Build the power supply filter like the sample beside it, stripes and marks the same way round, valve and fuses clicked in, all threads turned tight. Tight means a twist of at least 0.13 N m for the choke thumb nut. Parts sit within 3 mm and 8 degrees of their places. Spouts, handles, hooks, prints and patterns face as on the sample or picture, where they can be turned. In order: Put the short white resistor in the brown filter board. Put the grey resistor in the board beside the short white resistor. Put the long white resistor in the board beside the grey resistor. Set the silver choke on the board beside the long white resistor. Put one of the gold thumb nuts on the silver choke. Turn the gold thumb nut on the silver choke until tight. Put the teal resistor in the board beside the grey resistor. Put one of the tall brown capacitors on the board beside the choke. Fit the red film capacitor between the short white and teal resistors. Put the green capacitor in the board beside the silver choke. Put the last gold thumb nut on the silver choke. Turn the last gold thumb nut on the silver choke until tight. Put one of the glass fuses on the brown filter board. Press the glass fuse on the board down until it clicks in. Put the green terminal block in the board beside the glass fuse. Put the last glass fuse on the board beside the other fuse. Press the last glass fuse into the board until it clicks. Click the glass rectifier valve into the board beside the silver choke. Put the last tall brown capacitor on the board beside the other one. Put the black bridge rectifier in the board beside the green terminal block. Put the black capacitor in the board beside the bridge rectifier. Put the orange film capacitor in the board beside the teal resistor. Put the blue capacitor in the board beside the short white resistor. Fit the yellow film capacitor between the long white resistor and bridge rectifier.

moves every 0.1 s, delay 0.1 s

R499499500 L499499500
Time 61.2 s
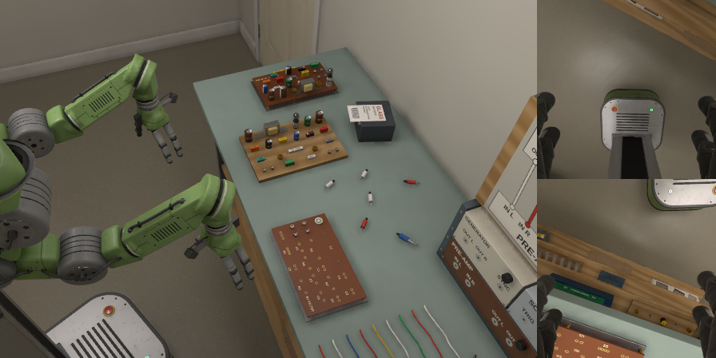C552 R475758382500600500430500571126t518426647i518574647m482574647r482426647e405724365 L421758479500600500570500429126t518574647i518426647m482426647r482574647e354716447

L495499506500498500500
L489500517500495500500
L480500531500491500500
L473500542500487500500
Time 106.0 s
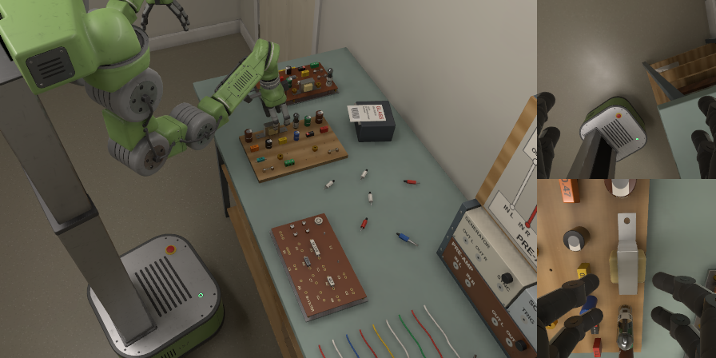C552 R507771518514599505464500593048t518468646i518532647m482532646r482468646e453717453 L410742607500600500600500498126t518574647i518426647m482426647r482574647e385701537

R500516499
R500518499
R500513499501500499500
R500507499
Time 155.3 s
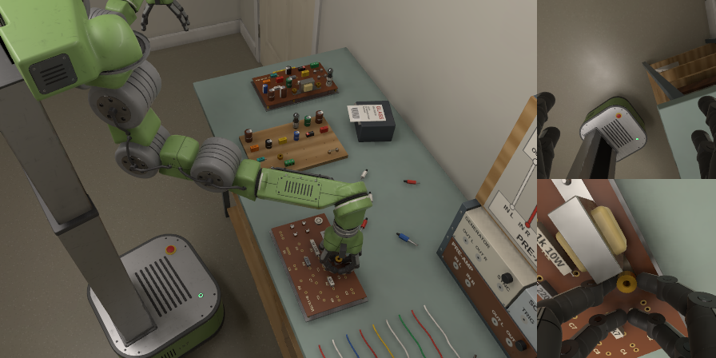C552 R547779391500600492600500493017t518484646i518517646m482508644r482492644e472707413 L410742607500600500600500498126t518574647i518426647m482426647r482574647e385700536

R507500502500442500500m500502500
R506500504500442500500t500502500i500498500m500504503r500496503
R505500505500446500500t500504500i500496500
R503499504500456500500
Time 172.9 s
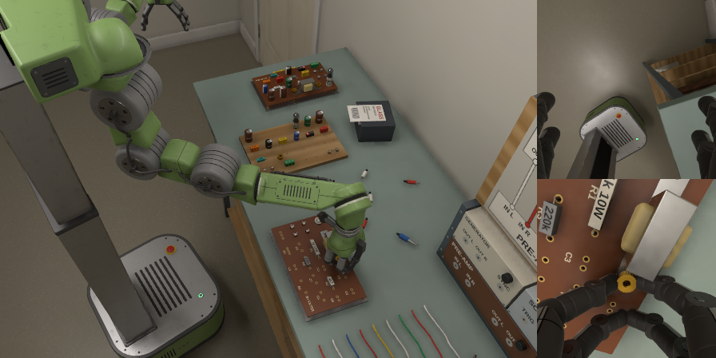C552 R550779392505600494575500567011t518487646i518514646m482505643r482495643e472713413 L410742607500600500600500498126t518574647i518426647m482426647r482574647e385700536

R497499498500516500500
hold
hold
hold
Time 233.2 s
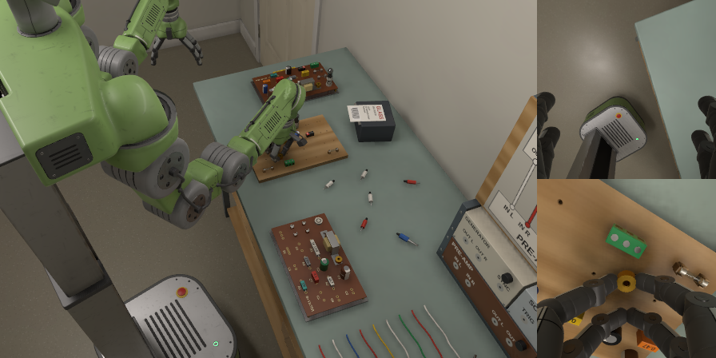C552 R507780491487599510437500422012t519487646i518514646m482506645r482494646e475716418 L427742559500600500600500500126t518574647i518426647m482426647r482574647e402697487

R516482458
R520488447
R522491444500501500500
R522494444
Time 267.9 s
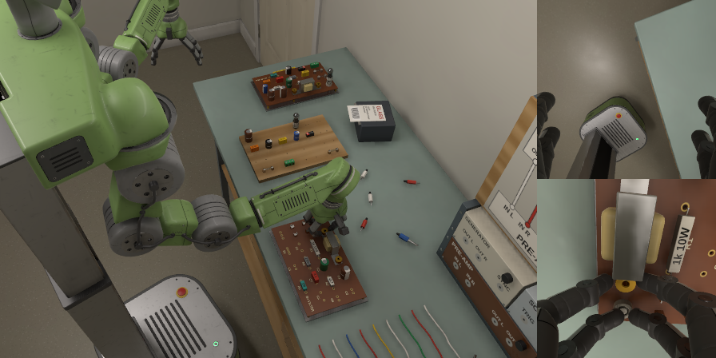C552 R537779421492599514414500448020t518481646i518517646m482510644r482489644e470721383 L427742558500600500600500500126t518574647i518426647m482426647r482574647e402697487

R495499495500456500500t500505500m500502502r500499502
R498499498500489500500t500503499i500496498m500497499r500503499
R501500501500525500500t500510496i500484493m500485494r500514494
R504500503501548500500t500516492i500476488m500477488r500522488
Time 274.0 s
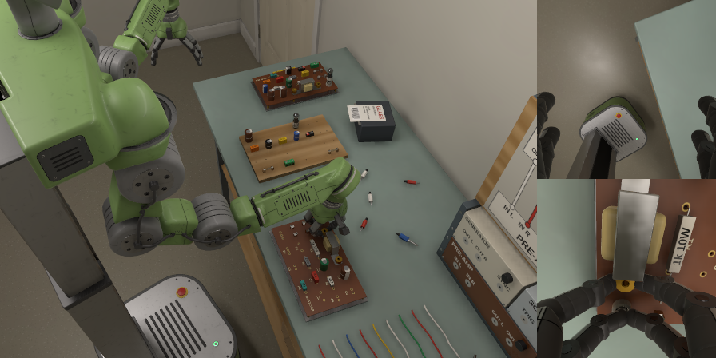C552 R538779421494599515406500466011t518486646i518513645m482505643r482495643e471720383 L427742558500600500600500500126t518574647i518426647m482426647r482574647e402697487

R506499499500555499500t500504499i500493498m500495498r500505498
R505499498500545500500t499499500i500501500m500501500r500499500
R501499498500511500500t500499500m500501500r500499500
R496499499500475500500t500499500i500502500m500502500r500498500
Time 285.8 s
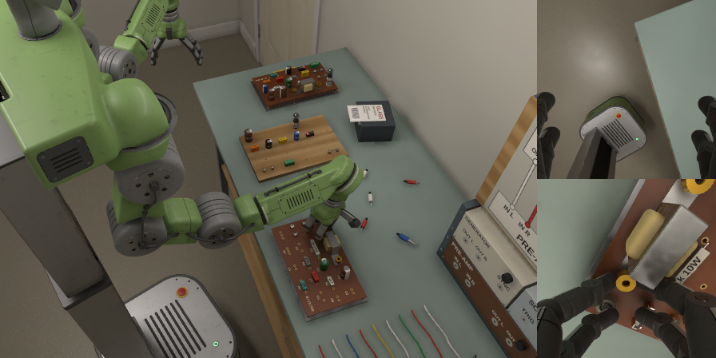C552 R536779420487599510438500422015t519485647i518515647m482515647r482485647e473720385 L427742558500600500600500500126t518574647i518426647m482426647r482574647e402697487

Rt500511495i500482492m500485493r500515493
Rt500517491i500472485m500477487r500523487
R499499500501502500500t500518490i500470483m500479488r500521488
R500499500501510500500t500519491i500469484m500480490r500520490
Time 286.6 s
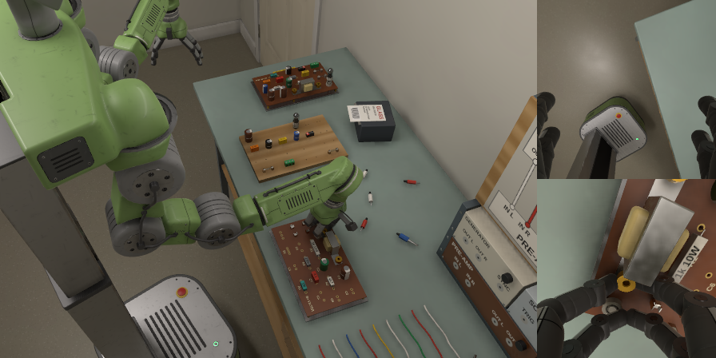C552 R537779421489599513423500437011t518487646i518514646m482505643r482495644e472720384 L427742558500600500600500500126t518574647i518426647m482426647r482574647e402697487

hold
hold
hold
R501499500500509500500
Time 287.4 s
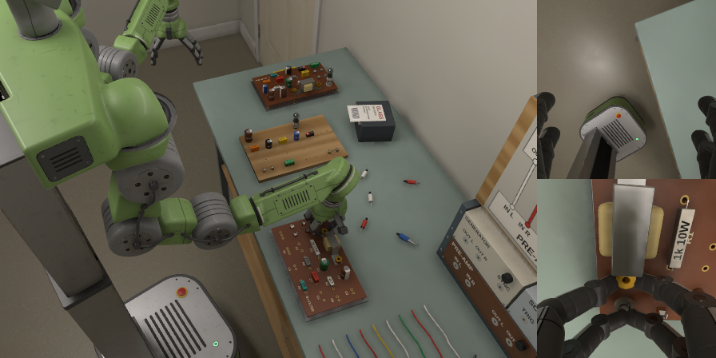C552 R538779422493599515408500461010t518487646i518513646m482505643r482495644e470719383 L426742559500600500600500500126t518574647i518426647m482426647r482574647e402697487

hold
R500500498500500500500
hold
Ri499471485
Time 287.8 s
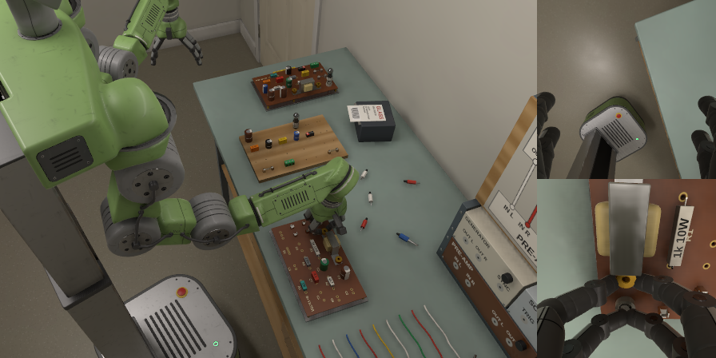C552 R538779422494599516407500463009t518488646i518513646m482505643r482495644e470720383 L426742559500600500600500500126t518574647i518426647m482426647r482574647e402697487

Ri499472485
Rt501516492i499475488m500483491r500517491
Rt500507497i499489496m500493497r500507497
Rt500499500i500500501m500501500r500499500
Rt500499500i500501500m500502500r500498500
Rt500499500i500501500m500502500r500498500
Rt500499500i500501499m500502500r500498500
Rt500496500i500503499m500505500r500495500
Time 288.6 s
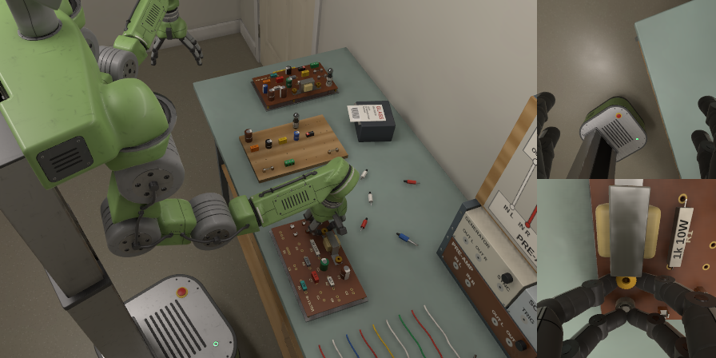C552 R538779422494599516407500463014t518485647i518515647m482508644r482492644e470720383 L427742558500600500600500500126t518574647i518426647m482426647r482574647e402697487

Rt501495499i500505499m500508501r500491501
Rt501496500m500508502r500492502
Rt500499500i500502500m500507502r500494502
Ri500500501r500496502
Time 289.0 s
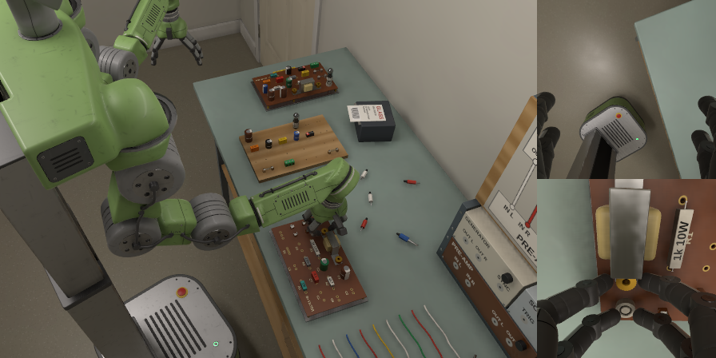C552 R538779422494599516407500463023t518480646i518519646m482515645r482485645e470720383 L427742558500600500600500500126t518574647i518426647m482426647r482574647e402697487

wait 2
Rr500499500
hold
R498496501500498500500
R494489505500494500500
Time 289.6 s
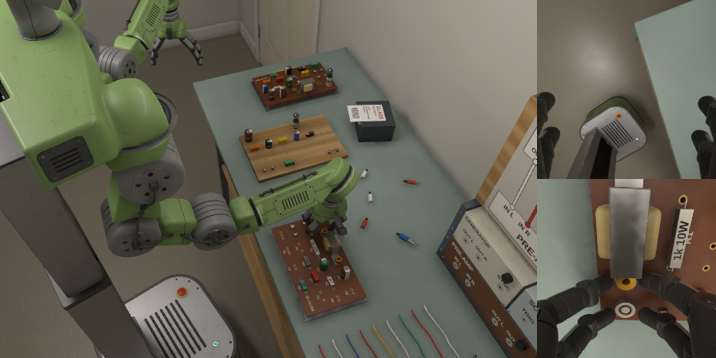C552 R538779422494599516407500463023t518480646i518520647m482519646r482481647e470720383 L427742558500600500600500500126t518574647i518426647m482426647r482574647e402697487

R489486513500487500500t500504501i500496500m500497501r500504500
R480489525500478500500t500503499i500494498m500496499r500506498
R474494534500472500500t500501500i500498500m500500501r500501500
R470498538500469500500t500503499i500496499m500496499r500504499
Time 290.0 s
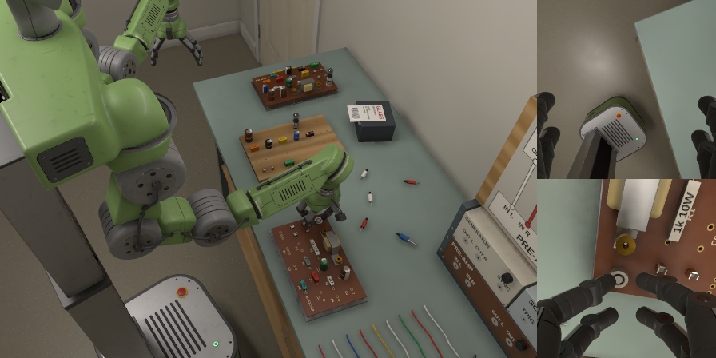C552 R532775429491599514418500443016t518483646i518516646m482516646r482485646e470718385 L427742558500600500600500500126t518574647i518426647m482426647r482574647e402697487

R470500538500468500500t500510497i500487495m500487495r500513495
R470501539500467500500t501500500i500499500m500499500r500500501
R470501539500468500500t500497502i500504502r500496502
R470501538500468500500t500496502
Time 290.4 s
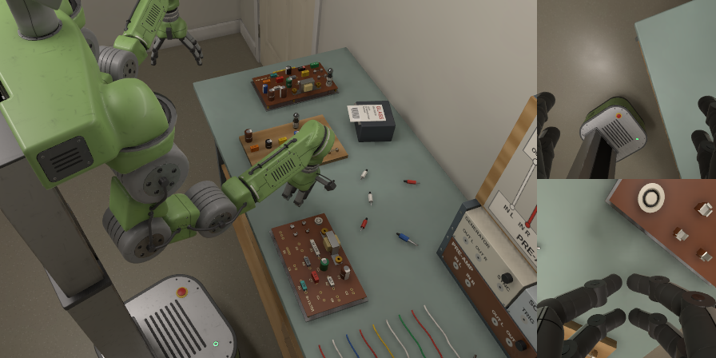C552 R520775445487599507452500412007t519487645i518510645m482511645r482489645e469718390 L427742558500600500600500500126t518574647i518426647m482426647r482574647e402697487

R470500538501468500500
R470501538501468501500
R471501537501469500500
R471502537501469500500
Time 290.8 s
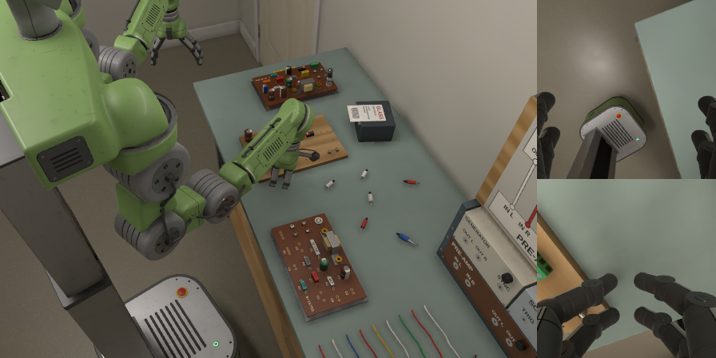C552 R507775461484599500496500400014t518485647i518515647m482515646r482485647e469718399 L427742558500600500600500500126t518574647i518426647m482426647r482574647e402697487

R474503533501472500500e500510526 Le500499501
R481504524500480500500e500517520 Le500499500
R488504514501488500500e500517513 Le499499501
R493503507501493500500e500510507
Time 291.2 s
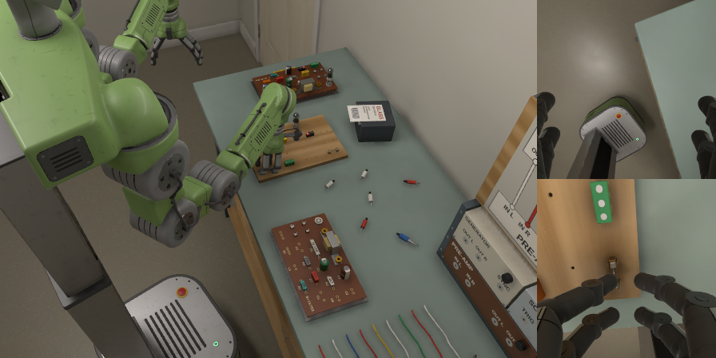C552 R498777474486599495530499405014t518485647i518515647m482515646r482485647e469721409 L427742559500600500600500500126t518574647i518426647m482426647r482574647e402697487

R496501502501496500500e500507504 Le501501501
R498500500
hold
hold
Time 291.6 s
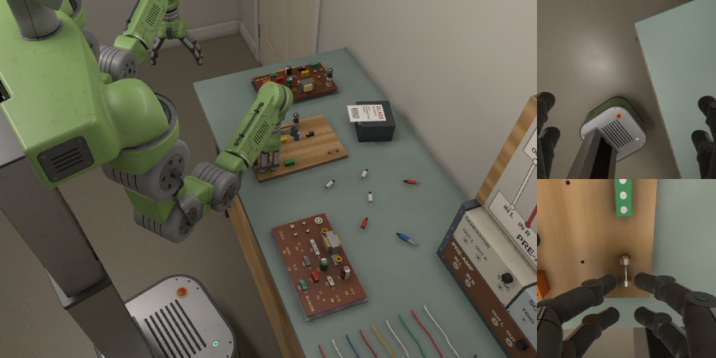C552 R497778475486599495535500406014t518485647i518515647m482515646r482485647e469724411 L427742558500600500600500500126t518574647i518426647m482426647r482574647e402697487

hold
R500505499
R500510499
R499512498
R499509498500500500500
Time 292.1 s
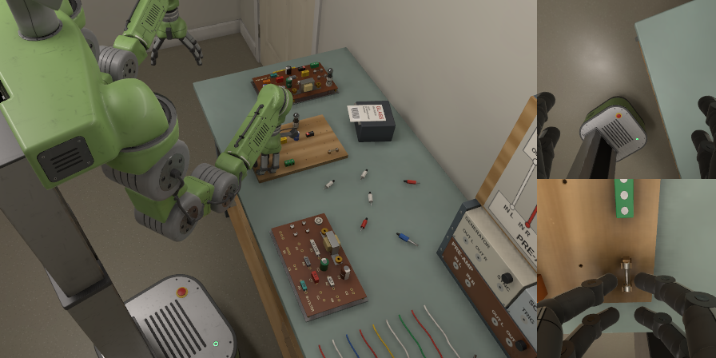C552 R497781475486599495535500406014t518485647i518515647m482515646r482485647e469725411 L427742559500600500600500500126t518574647i518426647m482426647r482574647e402697487

hold
hold
hold
Rt500503500i500497500m500498500r500503500
R500501498t500505500i500495500m500496500r500505500
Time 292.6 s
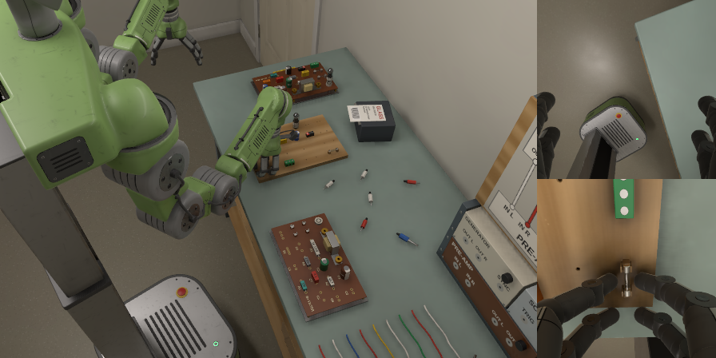C552 R497782475486599495535500406014t518485647i518515647m482515646r482485647e469728411 L427742558500600500600500500126t518574647i518426647m482426647r482574647e402697487

Rt500505500m500496500r500505500
Rt500505500i500495500m500495500r500506500
Rt500505500i500495500m500495500r500506500
Rt500503500i500498500m500495500r500506500
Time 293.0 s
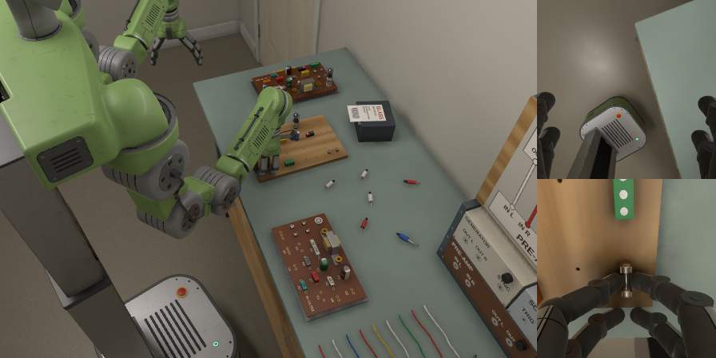C552 R497782475486599495535500406004t518490647i518511647m482510646r482491647e469728411 L427742558500600500600500500126t518574647i518426647m482426647r482574647e402697487

Rt500500499i500500499m500495500
Rt500504498i500495498m500497498r500504498
Rt500505498i500493498m500496498r500505497
hold
Rm500496498
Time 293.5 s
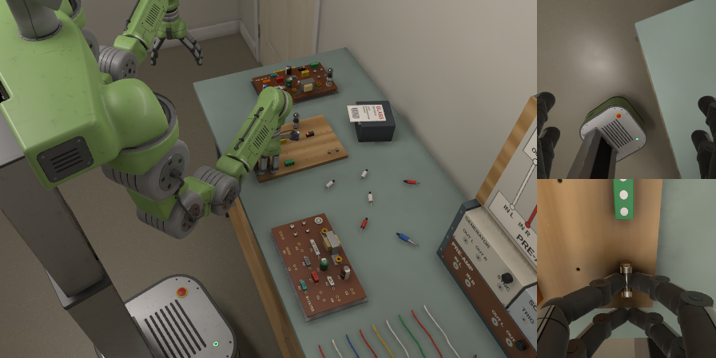C552 R497782475486599495535500406003t518492647i518510647m482507646r482495647e469728411 L427742558500600500600500500126t518574647i518426647m482426647r482574647e402697487

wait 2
R499489499e502499502
R499477499e502495503
R500467499
R500467498
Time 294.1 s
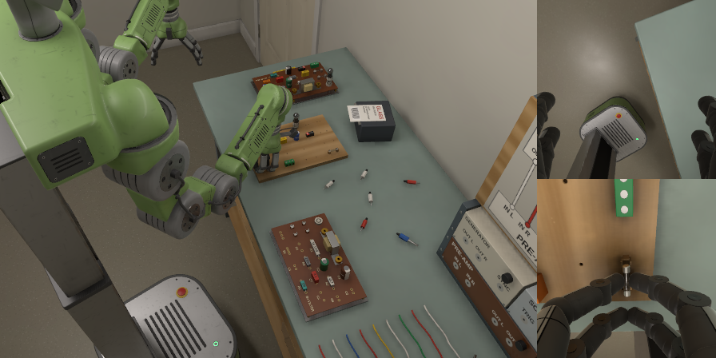C552 R497778475486599495535500406002t518492647i518510647m482507646r482495646e469727411 L427743559500600500600500500126t518574647i518426647m482426647r482574647e402697487

R500478498
hold
hold
hold
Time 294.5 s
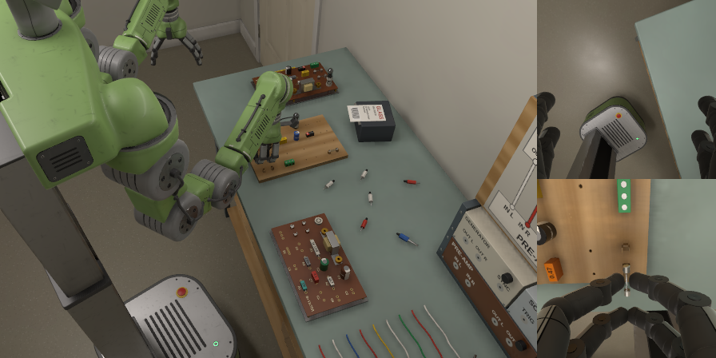C552 R497769475486599495535500406002t518492647i518510647m482507646r482495646e469723412 L426742558500600500600500500126t518574647i518426647m482426647r482574647e402697487

hold
hold
B501505500
B504514500
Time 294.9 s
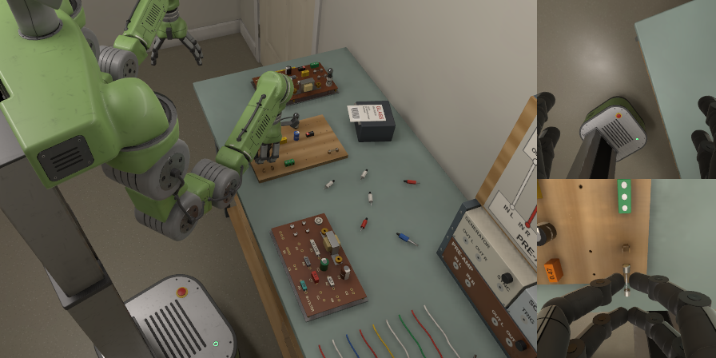C552 R497769475486599495535500406002t518492647i518510647m482507646r482495646e469723412 L427742559500600500600500500126t518574647i518426647m482426647r482574647e402697487

B507525500
B510535500
B512543500
B514550499
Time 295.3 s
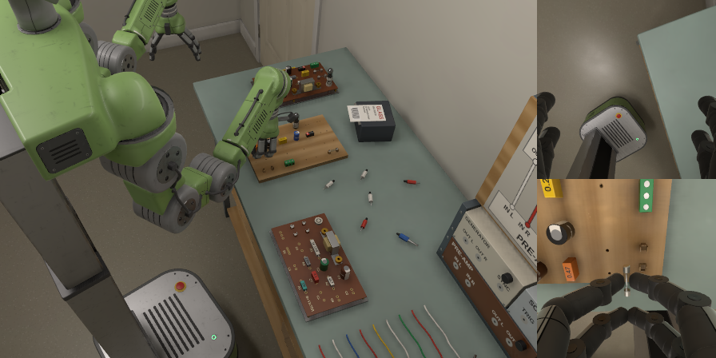C552 R494769482486599495535501406002t518492647i518510647m482507646r482495646e466723421 L424742565500600501600500500126t518574647i518426647m482426647r482574647e399697495

B515556499
B516559499
B516560500
B516559500
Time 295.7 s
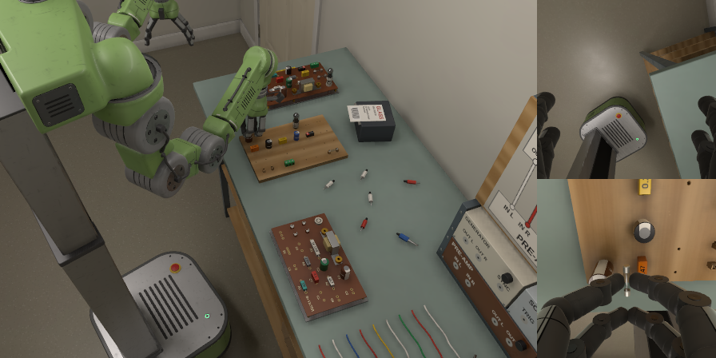C552 R486769505486599495535500406002t518492647i518510647m482507646r482495646e458723442 L416742588500600500600500499126t518574647i518426647m482426647r482574647e391697517

R500499498 B516557499
B515553499
B513548500
B510540500
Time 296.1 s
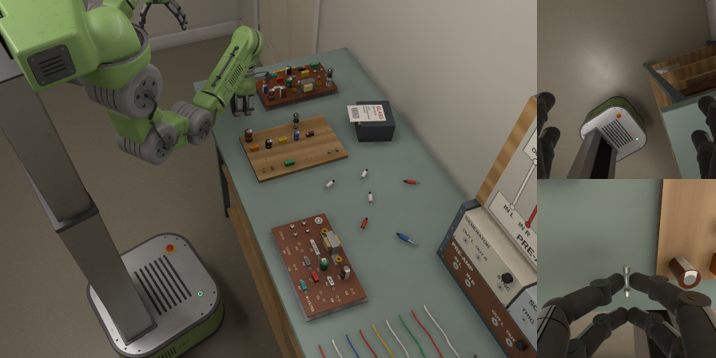C552 R477769528486599495535500406002t518492647i518510647m482507646r482495646e449723464 L407743611500600500600500499126t518574647i518426647m482426647r482574647e382697539

B508530500
B506520499
B503511500
hold
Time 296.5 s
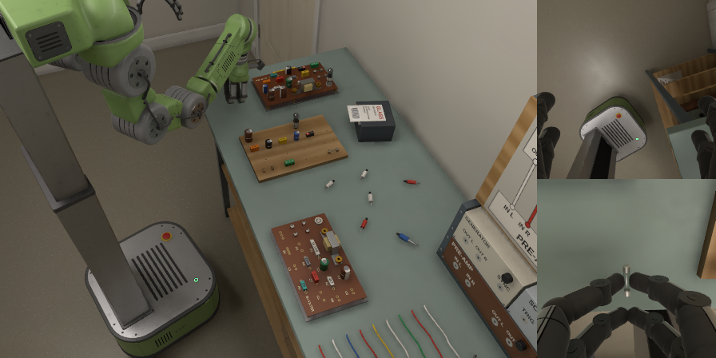C552 R472769541486599494535500406002t518492647i518510647m482507646r482495646e444723477 L402743625500600500600500499126t518574647i518426647m482426647r482574647e377697552

hold
hold
hold
hold
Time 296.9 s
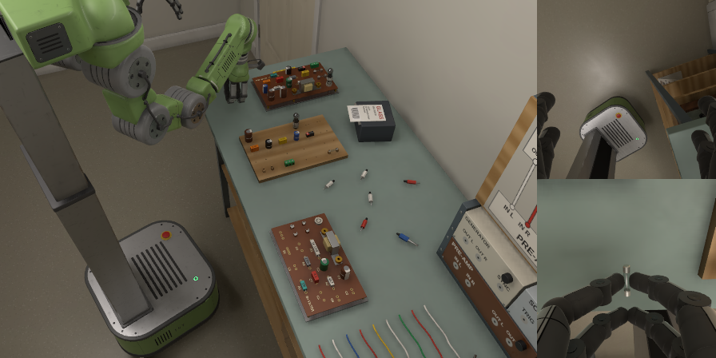C552 R472769541486599495535500406002t518492647i518510647m482507646r482495646e444723478 L402742624500600500600500499126t518574647i518426647m482426647r482574647e377697553

hold
hold
hold
hold
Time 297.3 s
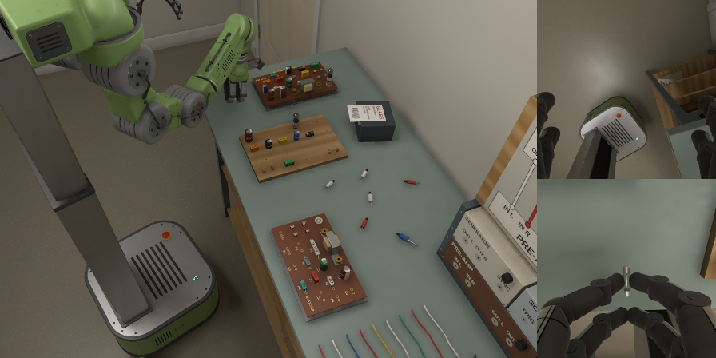C552 R471769542486599495535500406002t518492647i518510647m482507646r482495646e444723478 L402743625500600500600500499126t518574647i518426647m482426647r482574647e377697553

R508498489501504499500
R517497479501509498500
R528497466501516497500
R536498456500520496500
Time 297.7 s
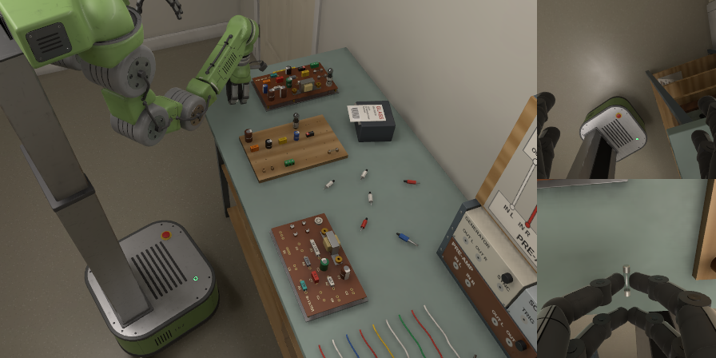C552 R475769538487599496529500404002t518492647i518510647m482507646r482495646e444724475 L402742625500600500600500499126t518574647i518426647m482426647r482574647e377697553

R541499448500523496500
R541499444500524496500
R539499441500525497500
R536499440499525497500
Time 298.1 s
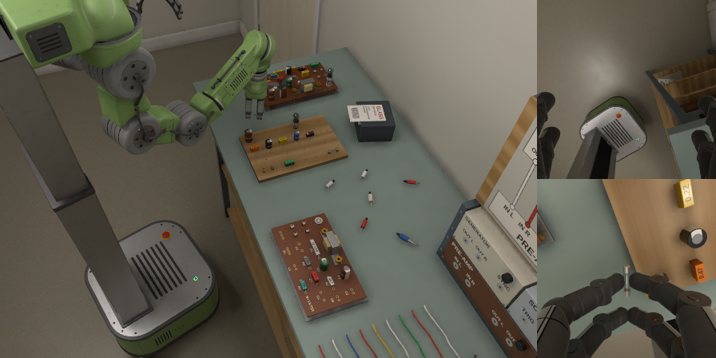C552 R491768518491600501498501400002t518492647i518510647m482507646r482495646e445726464 L402742625500600500600500499126t518574647i518426647m482426647r482574647e377697553

R532499438498525498500
R529499436498525498500
R526499435499525499500
R523500434500525500500
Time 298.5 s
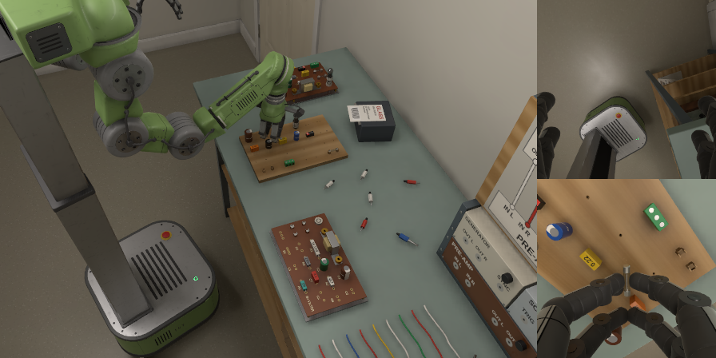C552 R505768494495600503463500407002t518492647i518510647m482507646r482495646e445727454 L402742625500600500600500499126t518574647i518426647m482426647r482574647e377697553

R520499432500524501500
R517500431500524501500
R514499431500524501500e502500484
R510500430501524502500e504500484
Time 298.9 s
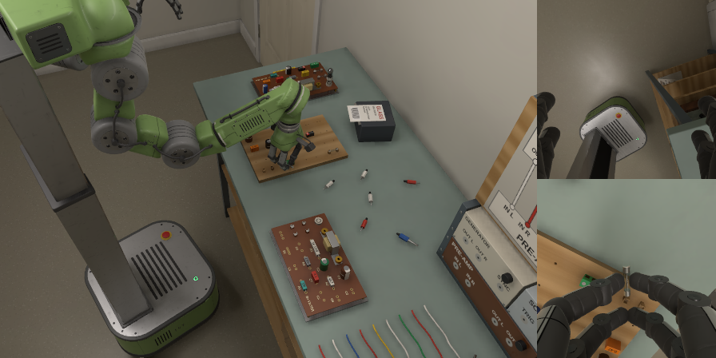C552 R513767467495600506434501425002t518492647i518510647m482507646r482495646e445726446 L402742625500600500600500499126t518574647i518426647m482426647r482574647e377697553

R507500430502523502500e506500483
R505501431502522502500
R503506439502519502500
R502511450502515501500
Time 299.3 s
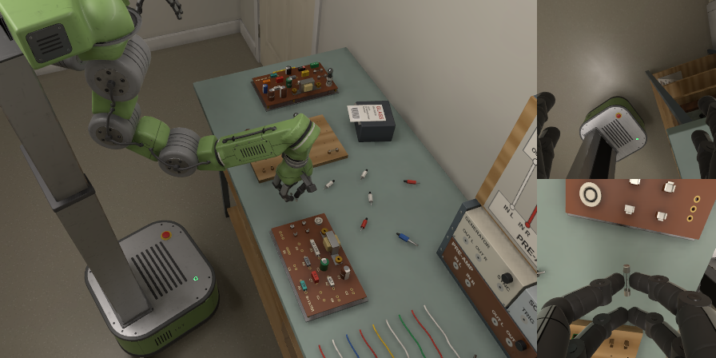C552 R517768439494599511413500451002t518492647i518510647m482507646r482495646e446726439 L402742625500600500600500499126t518574647i518426647m482426647r482574647e377697554

R500516467501510501500
R500517483500506500500t500504499i500493497
R500514493 L499500500
R499509496
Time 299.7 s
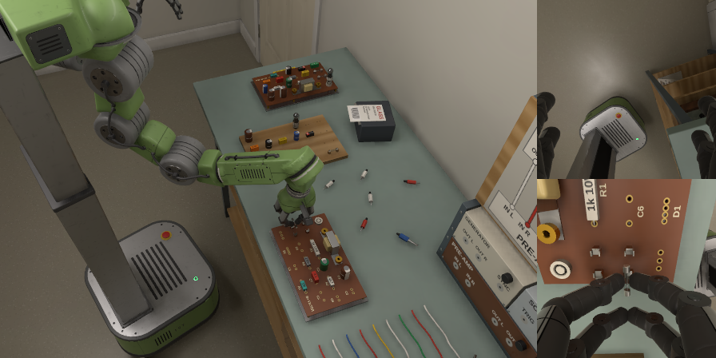C552 R518774424495599514406500466002t518492647i518510647m482507646r482495646e448728435 L402742624500600500600500499126t518574647i518426647m482426647r482574647e377697554

R499503498
hold
hold
hold
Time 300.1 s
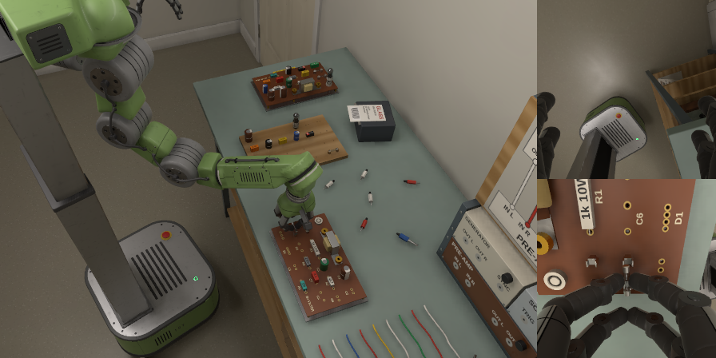C552 R518776423495599514406500466002t518491647i518510647m482507646r482495646e448730434 L402742625500600500600500499126t518574647i518426647m482426647r482574647e377697554

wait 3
R498504501500501500500
R498508500500502500500
R498507500
hold
